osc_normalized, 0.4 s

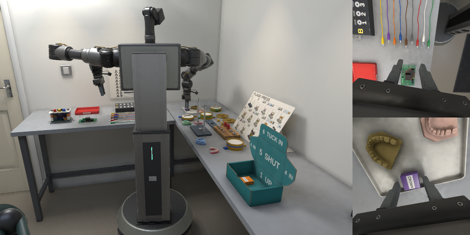R 569 -282 30, 0 0 -100, -100 -8 0, 54. L 349 379 213, 0 -17 -99, -100 0 0, 40. Base. Camera -1475 -65 624, 95 -6 -32, -6 -100 0

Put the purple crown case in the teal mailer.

[0.001, -0.001, -0.048, 0.000, 0.000, 0.000, 0.02, 0.000, 0.000, 0.000, 0.000, 0.000, 0.000, 0.27, 0.000, 0.000, 0.000]
